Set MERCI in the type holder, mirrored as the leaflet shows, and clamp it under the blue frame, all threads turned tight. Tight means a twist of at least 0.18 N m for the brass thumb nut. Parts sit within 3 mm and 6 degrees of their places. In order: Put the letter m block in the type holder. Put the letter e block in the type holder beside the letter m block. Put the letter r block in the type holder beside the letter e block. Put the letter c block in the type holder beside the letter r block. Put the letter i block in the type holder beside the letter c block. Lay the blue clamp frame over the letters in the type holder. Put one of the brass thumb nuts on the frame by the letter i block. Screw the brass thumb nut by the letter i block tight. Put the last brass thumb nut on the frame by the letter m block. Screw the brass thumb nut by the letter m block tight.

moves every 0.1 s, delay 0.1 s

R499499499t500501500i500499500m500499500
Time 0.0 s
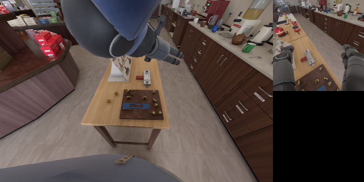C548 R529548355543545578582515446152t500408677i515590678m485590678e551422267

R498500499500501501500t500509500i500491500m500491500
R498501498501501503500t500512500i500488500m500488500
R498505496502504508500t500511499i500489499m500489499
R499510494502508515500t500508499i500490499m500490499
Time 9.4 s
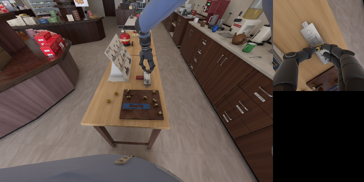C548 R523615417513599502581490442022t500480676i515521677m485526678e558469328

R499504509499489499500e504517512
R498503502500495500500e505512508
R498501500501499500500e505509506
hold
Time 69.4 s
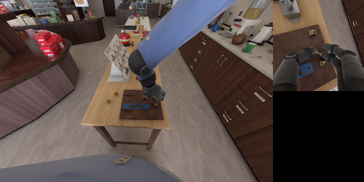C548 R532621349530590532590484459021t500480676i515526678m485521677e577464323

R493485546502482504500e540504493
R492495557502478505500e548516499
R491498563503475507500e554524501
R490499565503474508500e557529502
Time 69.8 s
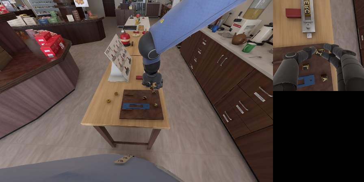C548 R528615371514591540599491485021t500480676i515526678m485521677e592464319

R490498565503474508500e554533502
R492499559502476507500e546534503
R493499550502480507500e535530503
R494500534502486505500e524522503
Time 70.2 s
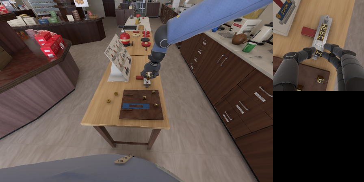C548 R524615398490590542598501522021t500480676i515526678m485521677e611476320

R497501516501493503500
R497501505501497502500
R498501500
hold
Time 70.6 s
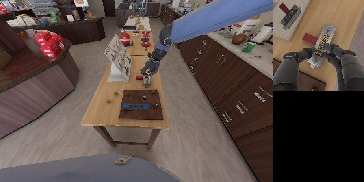C548 R523616405482589542595504531021t500480676i515526678m485521677e617482320

hold
hold
R499500500
R499502501
R499504501500500501500
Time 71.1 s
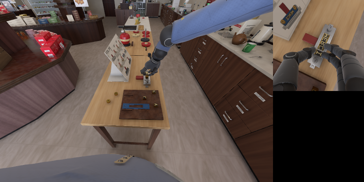C548 R523616405482589542595504531021t500480676i515526678m485521677e618482321

R499505501
R499504500
R499504500
R499504500
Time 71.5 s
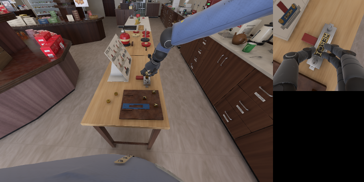C548 R523619405481589542595505531021t500480676i515526678m485521677e618485322

R499503501
R499503502
R499503501
R499503500
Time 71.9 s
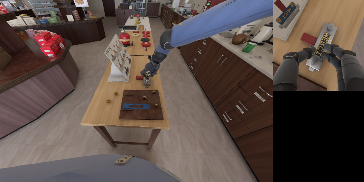C548 R523621406481589542595505531021t500480676i515526678m485521677e618486323

R499502500
R501501500
R501500499500500499500
R499500499499500495500
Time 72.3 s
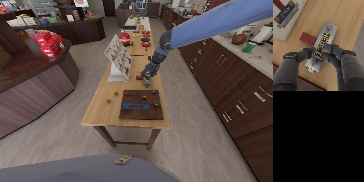C548 R524622407481589542595505531021t500480676i515526678m485521677e619487323

R496500500499500491500
R494500500500500490500
R494500499500500490500
R496500500
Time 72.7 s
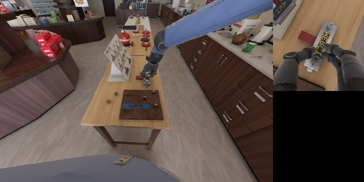C548 R523623406490591541595496532021t500480676i515526678m485521677e609484326

R498500500
hold
hold
hold
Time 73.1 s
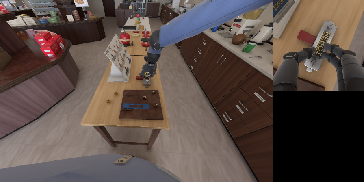C548 R523623407495591541595491532021t500480676i515527678m485521677e605482327

Rt500504499m500494498
R498499500t500501500m500498500
Rt500499500i500501500m500501500
Rt500498500i500503500m500502500
Rt500496500i500504500m500503500
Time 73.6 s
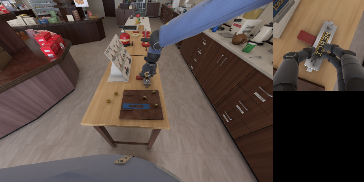C548 R523623407495591541595491532023t500480677i515527678m485523677e604482327

R499498499i500502500
R499496499i500499500e498497499
R499493499t500496500i500497500e498496498
R499489499
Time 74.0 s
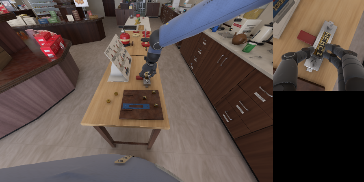C548 R523623406495591541594491532029t500476677i515529678m485525677e604481327

R499486500t500497500
R499485500m500501501
R499486499
R499490499
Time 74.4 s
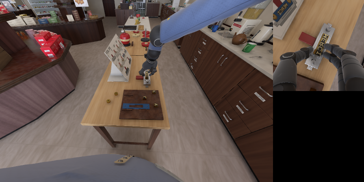C548 R523618407495591541594491532032t500472677i515527678m485526678e604478325

R499494500
R499497500
hold
hold
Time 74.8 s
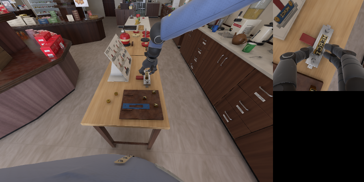C548 R523615407495591541594491532032t500472677i515527678m485527678e604477324

Rt500497501i500503501m500503501
Rt500482505i500518504m500518504
Rt500458506i500541505m500541505
Rt500446500i500548501m500549501
Rt500459495i500544495m500544495
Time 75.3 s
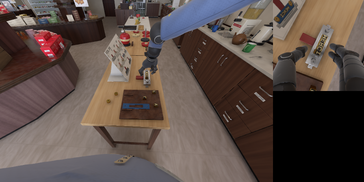C548 R523615407495591541594491532091t500442684i515555684m485555684e604477324

Rt500478494i500527494m500527494
Rt500488496i500513496m500513496
hold
hold
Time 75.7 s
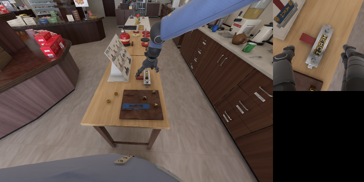C548 R523615407495591541594491532152t500408677i515590678m485590678e604477324

R498498497500499499500t500509500i500492500m500492500
R496498494499498499500t500514500i500488500m500488500
R494498488498495500500i500489500m500489500
R493498481497491500500t500509499i500490499m500490499
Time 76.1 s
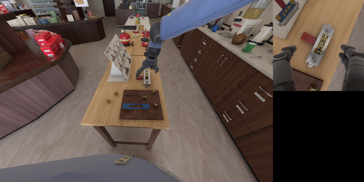C548 R522615405495591540594491533144t500416677i515582679m485582679e604476323

R492498475496488499500t500507500i500489500m500489500
R490499472495486499500t500507500i500489500m500489500e505496495
R489499470495485498500t500506500i500488500m500488500
R489499470495485498500t500507500i500489500m500489500
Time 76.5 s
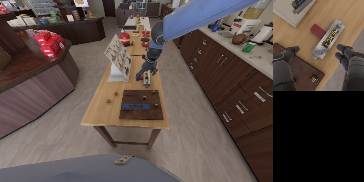C548 R518615394489594533585492552117t500427677i515567678m485567678e606474321

R489499470494485498500t500507500i500489500m500489500
R489498471494485498500t500508500i500488500m500488500
R489498470495485498500t500509500i500488500m500488500
R489499470495486497500t500509500i500488494m500488494e493493498
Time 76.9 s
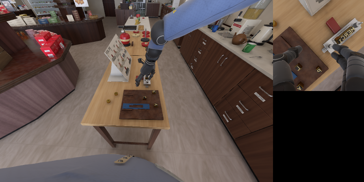C548 R514615380486596523571494570094t500436677i515552678m485553678e607472319

R489500470495486496500t500509500i500488488m500488488e490492498
R489499471496485496500t500509500i500495493m500494493e490494499
R490499471496485497500t500509499i500496493m500496493e490494499
R489499470496486497500t500511492i500497494m500497494
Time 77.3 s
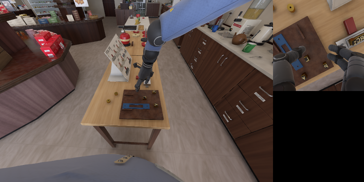C548 R509615367487598514553495585069t500448677i515540669m485539669e603468317

R489499470496486496500t500512486m500497494
R489499470496485495500t500509491i500500499m500501500
R488499471496485495500t500503501i500497498m500497498
R488500470497486495500t500499501i500500499m500500499
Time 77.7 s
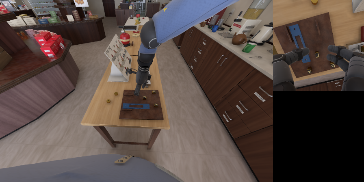C548 R505615354491599506532497595053t500461665i515537664m485537664e596464317

R489504470497486496500t500501496i500501500m500500499e478494501
R489510471497485496500t500502497i500498499m500499499
R490516474498487496500t500500498i500501500m500501500
R492519479499490496500t500499499
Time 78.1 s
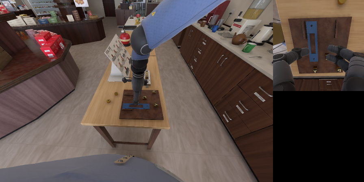C548 R501618341497600501510499599051t500462664i515535662m485535662e586461318

R495515485499493497500t500500498i500501500m500501500
R497508492t500501497
R498503497500499500500
R499500499
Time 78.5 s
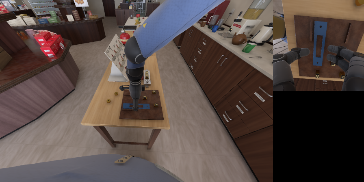C548 R499624336500600500502500600051t500463661i515536662m485536662e578463321

hold
hold
R499503500499501500500
R500507501
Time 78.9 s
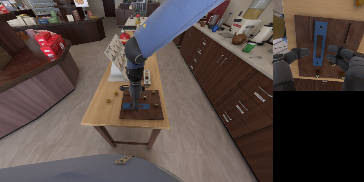C548 R499624336500600500501500600051t500463661i515536662m485536662e578463321

R501512501500501499500
R500515500
R499515499500501500500e496510509
R499512499
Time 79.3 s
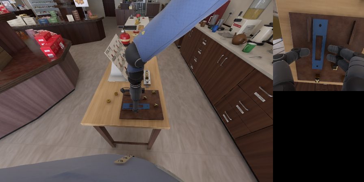C548 R500630336500600499503501600051t500463661i515536662m485536662e577467325

R499508499
R499505499
hold
hold
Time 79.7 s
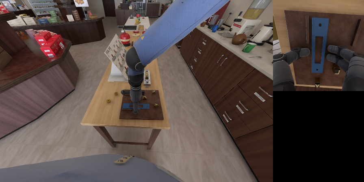C548 R500634336500600499503501600051t500463661i515536662m485536662e576469327

Rt500504498i500496499m500496499
Ri500495498m500495498
hold
Rt500502499i500496499m500496499
Ri500495500m500495500
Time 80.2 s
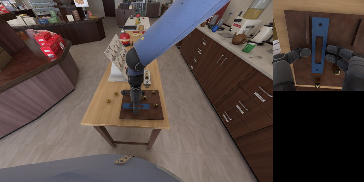C548 R500634336500600499503501600043t500467659i515532660m485532660e576470327

Rt500505500i500495500m500495500
Rt500506500i500495500m500495500
Ri500501500m500495500
Rt500500499i500499500m500499500
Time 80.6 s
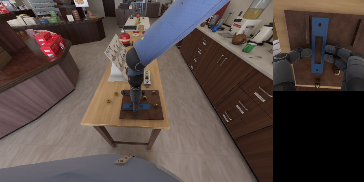C548 R500634336500600499503501600035t500470658i515527660m485527660e576470327

Rt500503498i500496498m500496498
Rt500507497i500493498m500493497
Rt500508496i500493497
Rt500510496i500492497m500491496
Rm500491497
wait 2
R499495499
R499488500
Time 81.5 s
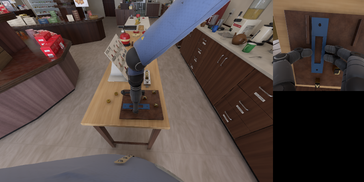C548 R500634336500600499503501600034t500470658i515527660m485527660e576470327

R500474503500502500500
R502461509500506500500
R507460524500515500500e518482481
R511468540500524499500e518491488
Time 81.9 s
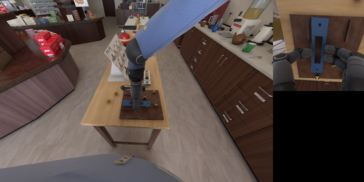C548 R500624338500600500508500600034t500470659i515526660m485526660e580463321

R515482554500531499500e518506500
R518493561500536500500e516516509
R519498564500538500500e513519513
R519499564501538499500
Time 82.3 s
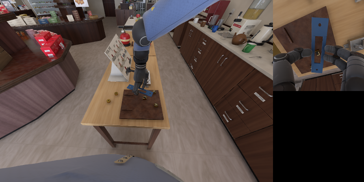C548 R506615357500600499544501590034t500470659i515526660m485526660e588464320

R518499563501537499500
R518499562501537499500
R519500562502537499500
R518501560502536499500
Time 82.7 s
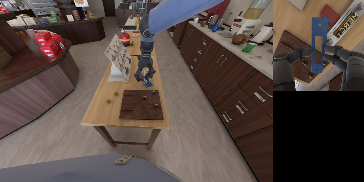C548 R516615389499600498590502544034t500470659i515526660m485526660e592474327

R514506550501530499500e492525518
R510511537501522499500
R505510521502513499500
R501505509502505499500
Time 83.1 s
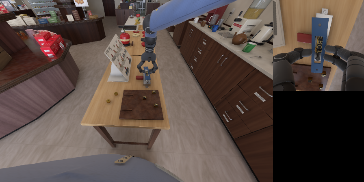C548 R523617409499600498600501503034t500470659i515526660m485526660e590485334

R498501501
R498500499
hold
hold
